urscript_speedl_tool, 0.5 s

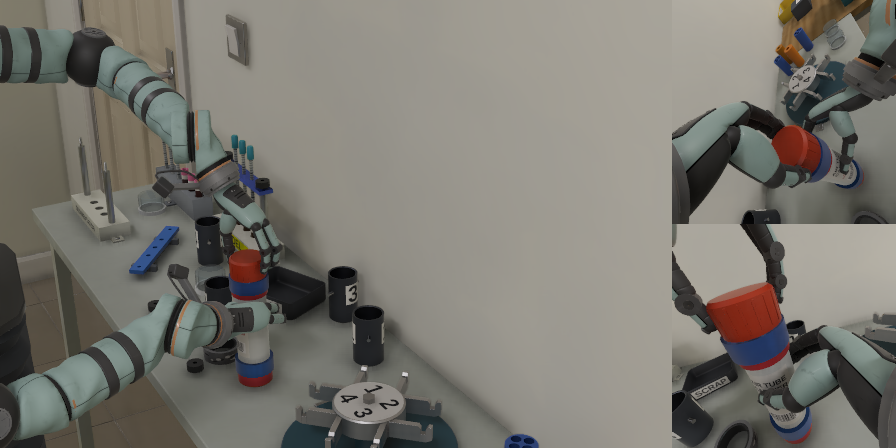R -143 776 1399, -7 50 86, 100 0 8, 41, tips 13 12 104, 18 66 105, 4 66 105. L -144 690 1407, 0 100 0, -86 0 51, 45, tips 14 -10 105, 17 -69 105, 3 -67 105. Base. Camera 1712, -1 41 91, 100 2 0

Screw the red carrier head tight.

speedl(in_tool([0.001, 0.000, -0.001, -0.02, 0.00, 0.01]), a=5) # right
rq_move(172) # right
set_thumb([0.000, 0.000, 0.000]) # right
set_index([0.000, 0.003, 0.002]) # right
set_middle([-0.001, 0.002, 0.001]) # right
speedl(in_tool([-0.004, -0.002, 0.000, 0.00, 0.00, 0.48]), a=5) # left
rq_move(164) # left
set_thumb([-0.004, -0.002, -0.002]) # left
set_index([0.000, 0.000, 0.000]) # left
set_middle([0.000, 0.000, 0.000]) # left
set_base([0.000, 0.000, 0.000])
